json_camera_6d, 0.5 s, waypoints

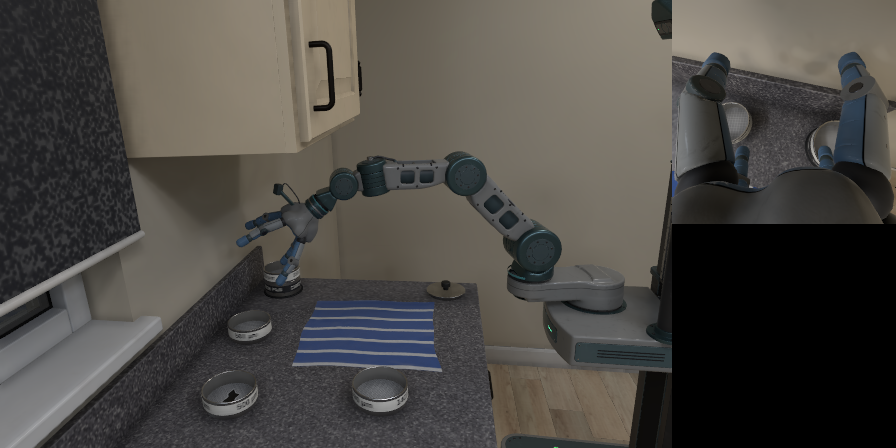R -178 69 1225, -75 64 18, 45 30 84, 160, tips 0 -93 157, 94 0 158, 0 93 158, -93 0 158. Base. Camera 572, -6 -95 -29
{"arm": {"position": [-0.178, 0.069, 1.225], "rotation": [-0.485, -0.711, 0.509, 0.451, 0.296, 0.842], "gripper": 0.160, "thumb": [0.000, -0.093, 0.157], "index": [0.094, 0.000, 0.158], "middle": [0.000, 0.093, 0.158], "ring": [-0.093, 0.000, 0.158]}, "base": [0.000, 0.000, 0.000]}

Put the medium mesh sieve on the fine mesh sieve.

{"arm": {"position": [-0.188, 0.145, 1.114], "rotation": [-0.544, -0.715, 0.440, 0.313, 0.313, 0.897], "gripper": 0.160, "thumb": [0.000, -0.093, 0.157], "index": [0.094, 0.000, 0.158], "middle": [0.000, 0.093, 0.158], "ring": [-0.093, 0.000, 0.158]}, "base": [0.000, 0.000, 0.000]}
